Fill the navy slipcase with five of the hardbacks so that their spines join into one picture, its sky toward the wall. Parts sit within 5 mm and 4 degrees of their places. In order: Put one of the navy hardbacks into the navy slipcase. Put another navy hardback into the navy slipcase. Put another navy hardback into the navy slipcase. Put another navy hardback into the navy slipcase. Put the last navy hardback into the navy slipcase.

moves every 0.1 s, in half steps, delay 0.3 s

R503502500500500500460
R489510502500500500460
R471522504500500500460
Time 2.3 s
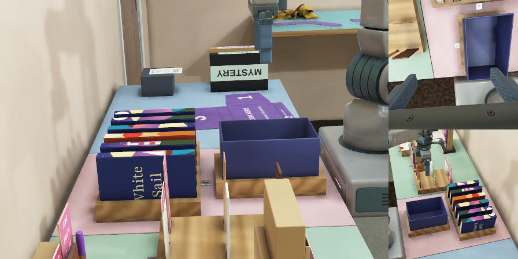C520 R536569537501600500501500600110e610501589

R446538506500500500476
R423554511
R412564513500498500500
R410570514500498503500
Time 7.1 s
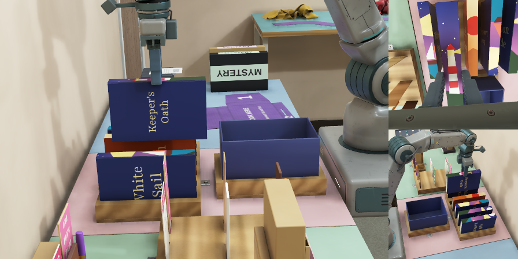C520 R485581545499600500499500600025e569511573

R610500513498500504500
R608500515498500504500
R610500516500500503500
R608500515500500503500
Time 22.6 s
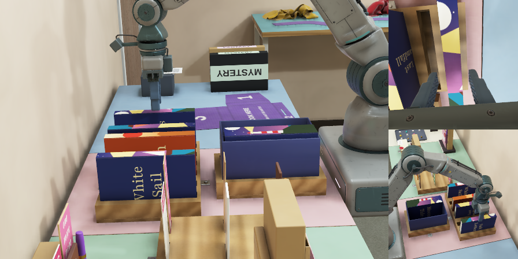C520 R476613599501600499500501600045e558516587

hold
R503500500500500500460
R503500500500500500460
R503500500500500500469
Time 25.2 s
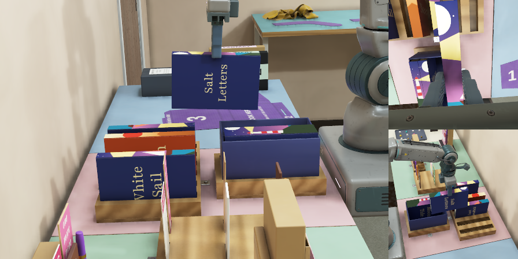C520 R516578579494600500500500600025e606501590

R580506460499500501500
R559506470
R539506481
R520504490
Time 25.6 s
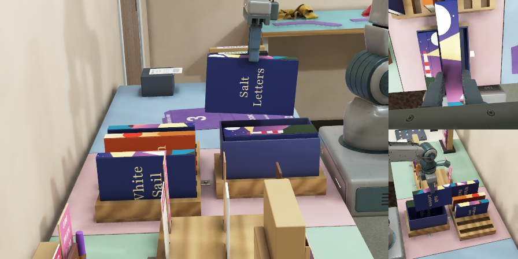C520 R536579570493600500500500600025e624502595

hold
hold
hold
hold
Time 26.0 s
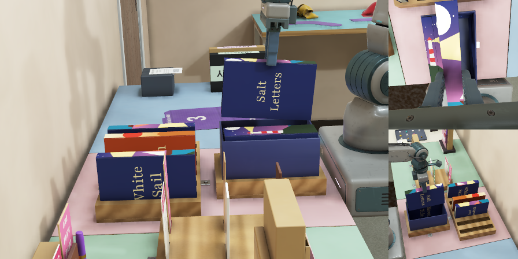C520 R543580566493600500500500600025e631504597

R503508500
R504518499
R506526497
R506526497
R506522497
R507522499
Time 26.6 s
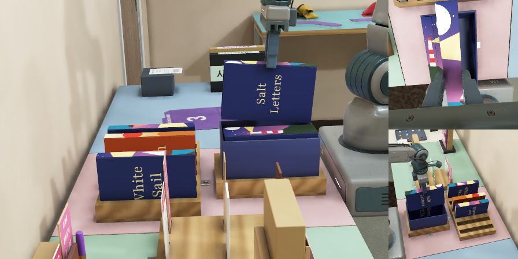C520 R542582566492600500500500600025e631503597

R503532497499500496500
R496548498499500490500
R490570498501500489500
R490582498499500490500
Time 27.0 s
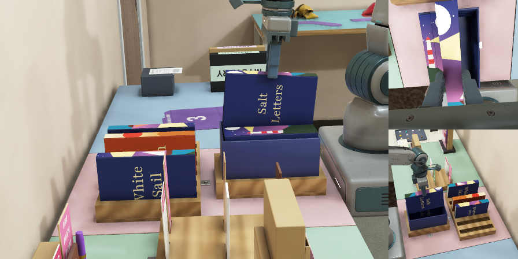C520 R543587565492600500500500600025e630503596

R496582498
R500572497500500497500
R504552499
R504530499
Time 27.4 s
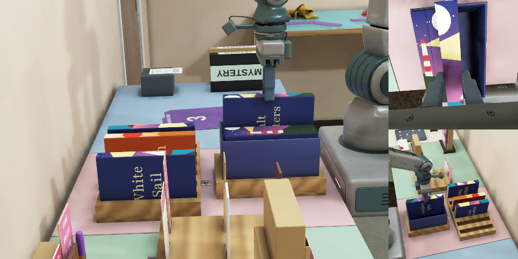C520 R541601565499600499500501600025e618501592

R504512499
hold
hold
hold
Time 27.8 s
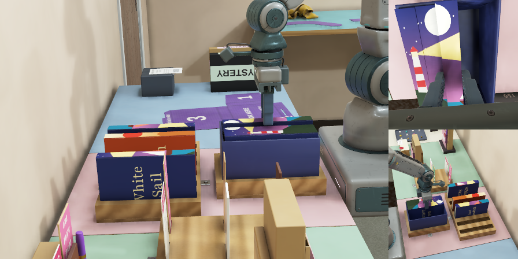C520 R541613565501600499500501600025e609501589

R503500500499500501520
hold
hold
hold
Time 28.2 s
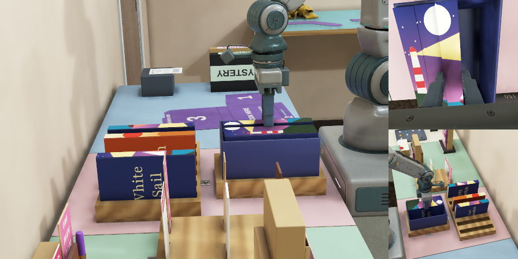C520 R541614564501600499500501600025e609501589

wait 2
R492482494
R478464485
R455456468
R434460452
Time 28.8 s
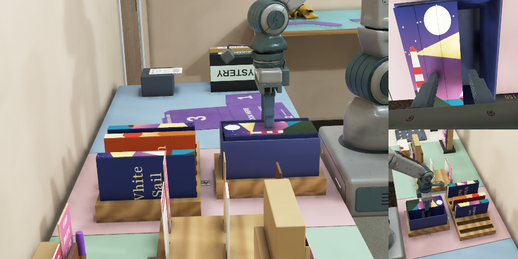C520 R541614564500600499500501600045e609501589

R418476442
R413492441
R412500439
R414502438501500501500
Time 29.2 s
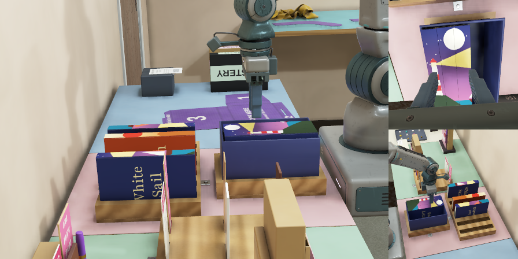C520 R532605558500600499500501600045e605501587

R414502438
R412504439e403542448
R416504444
R426504449
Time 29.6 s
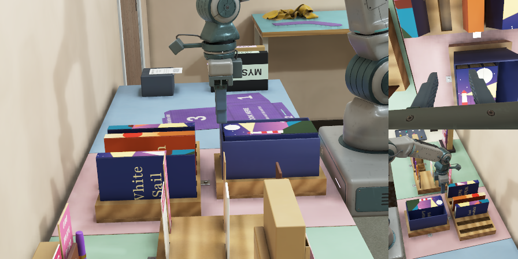C520 R512604545501600500500500600045e586504579

R446502462
R467502476
R485500487
hold
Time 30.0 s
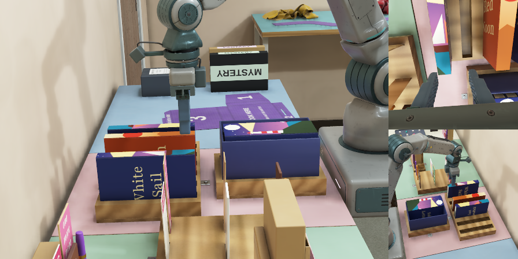C520 R494605533501600500500500600045e570512570

hold
hold
R489504502
R470512503
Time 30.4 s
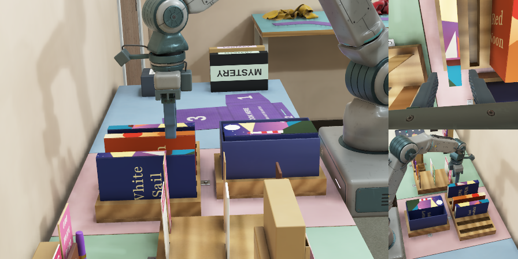C520 R489605529500600500500500600045e566514568

R452524501
R445534499
R455540501
R472542502
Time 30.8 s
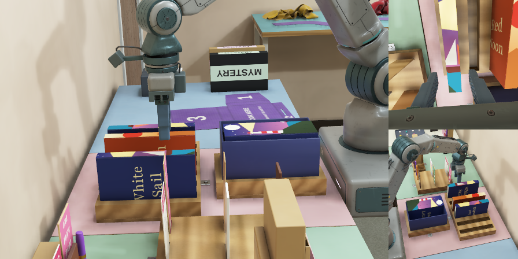C520 R486605530500600500500500600045e563516567

R487534501
R497524500
R503512500
hold
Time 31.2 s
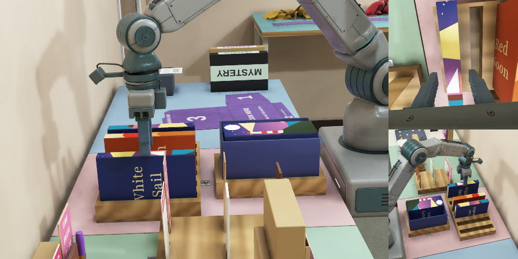C520 R476614530501600499500500600045e554523565

hold
R503500500500500500460
R503500500500500500460
R503500500500500500463
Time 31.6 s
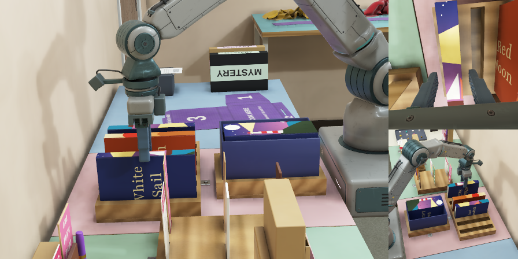C520 R476616530500600499500501600045e553524564

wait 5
R503482500
R503460500
R503428500
R504402502
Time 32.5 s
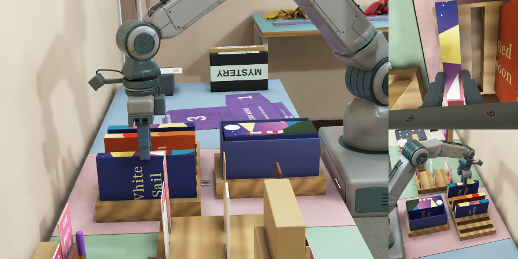C520 R476616530500600499500501600025e553524564

R506390503
R512390508
R530402518
R552414531500500503500
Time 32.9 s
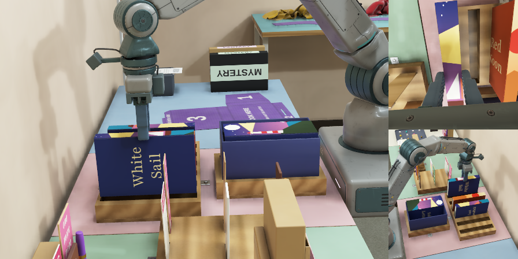C520 R476603530501600500500500600025e556521566

R573440544501500504500
R584464553501500504500
R591484558500500503500
R595494559500500503500
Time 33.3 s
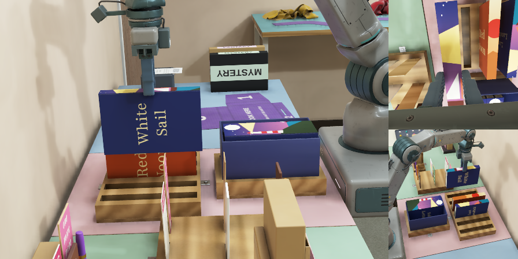C520 R481582533500600499500501600025e565514570

R595500559500500503500
R594500558501500504500
R594500558
R595498559500500503500
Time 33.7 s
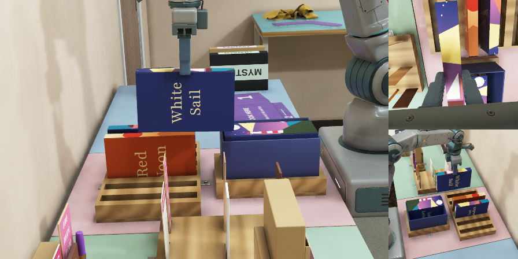C520 R500578545497600500500500600025e586505579

R594498558500500503500
R594500558
R590502554501500501500
R580506549
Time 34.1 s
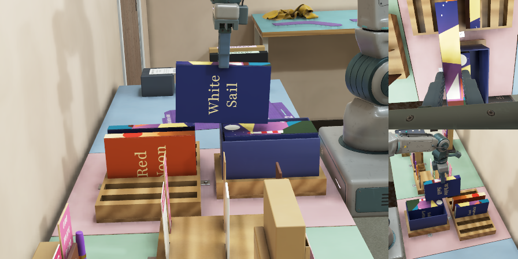C520 R519578558494600500500500600025e607501588

R561506537
R540506523
R521504511
hold
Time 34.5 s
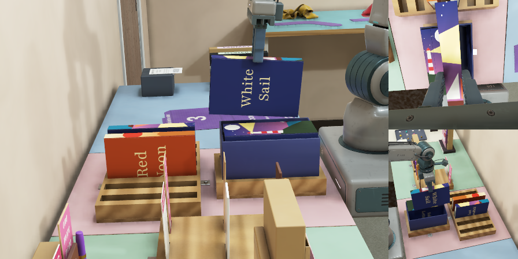C520 R538579569492600500500500600025e628503596

hold
hold
hold
R501510499499500501500
